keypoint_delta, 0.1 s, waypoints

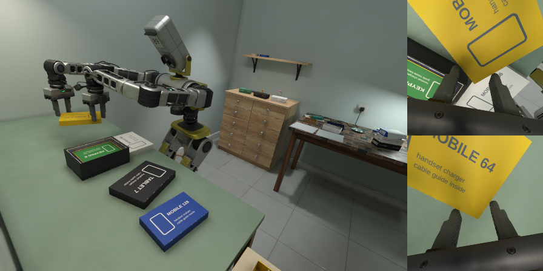R -643 367 908, 0 100 0, -33 0 -95, 44. L -467 365 890, 0 100 0, 33 0 95, 45. Base. Camera 526, 5 41 91, 99 -11 0

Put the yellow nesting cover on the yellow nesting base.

R501499500500500496503500504 L500500499497501495500501504 B500500507
